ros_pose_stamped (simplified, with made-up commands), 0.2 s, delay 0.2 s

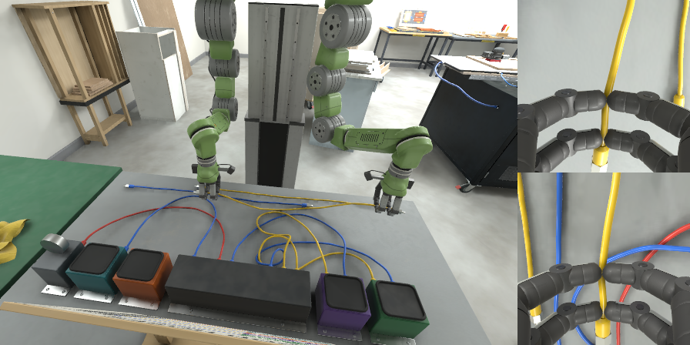R 332 -187 59, -2 1 -100, 100 9 -2, 0, tips 19 -9 131, 18 7 132, -18 8 131, -18 -9 132. L 336 400 89, 2 0 -100, -99 14 -2, 0, tips 19 10 131, 18 -6 132, -18 -8 132, -18 8 131. Base. Camera 947 52 662, -79 -9 -61, -13 99 3
right_pose: {position: {x: 0.3317, y: -0.1870, z: 0.0586}, orientation: {x: -0.676, y: -0.737, z: 0.005, w: 0.009}}
right_gripper: {position: 0.0001}
right_thumb: {thumb_x: 0.0187, thumb_y: -0.0088, thumb_z: 0.1314}
right_index: {index_x: 0.0184, index_y: 0.0073, index_z: 0.1315}
right_middle: {middle_x: -0.0184, middle_y: 0.0076, middle_z: 0.1313}
right_ring: {ring_x: -0.0184, ring_y: -0.0090, ring_z: 0.1318}
left_pose: {position: {x: 0.3359, y: 0.4000, z: 0.0891}, orientation: {x: -0.656, y: 0.755, z: -0.007, w: 0.010}}
left_gripper: {position: 0.0000}
left_thumb: {thumb_x: 0.0186, thumb_y: 0.0097, thumb_z: 0.1312}
left_index: {index_x: 0.0184, index_y: -0.0062, index_z: 0.1317}
left_middle: {middle_x: -0.0184, middle_y: -0.0081, middle_z: 0.1315}
left_ring: {ring_x: -0.0184, ring_y: 0.0084, ring_z: 0.1313}
base: {forward: 0.0000, left: 0.0000, turn_left: 0.000}

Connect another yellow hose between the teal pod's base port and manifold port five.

right_pose: {position: {x: 0.3715, y: -0.2480, z: 0.0618}, orientation: {x: -0.541, y: -0.841, z: 0.007, w: 0.006}}
right_gripper: {position: 0.0000}
right_thumb: {thumb_x: 0.0187, thumb_y: 0.0073, thumb_z: 0.1194}
right_index: {index_x: 0.0184, index_y: -0.0168, index_z: 0.1134}
right_middle: {middle_x: -0.0184, middle_y: -0.0155, middle_z: 0.1133}
right_ring: {ring_x: -0.0184, ring_y: 0.0162, ring_z: 0.1137}
left_pose: {position: {x: 0.3680, y: 0.3044, z: 0.1364}, orientation: {x: -0.560, y: 0.828, z: -0.022, w: 0.013}}
left_thumb: {thumb_x: 0.0186, thumb_y: -0.0074, thumb_z: 0.1181}
left_index: {index_x: 0.0184, index_y: 0.0190, index_z: 0.1106}
left_middle: {middle_x: -0.0184, middle_y: 0.0180, middle_z: 0.1104}
left_ring: {ring_x: -0.0184, ring_y: -0.0167, ring_z: 0.1111}
base: {forward: 0.0000, left: -0.0001, turn_left: 0.000}
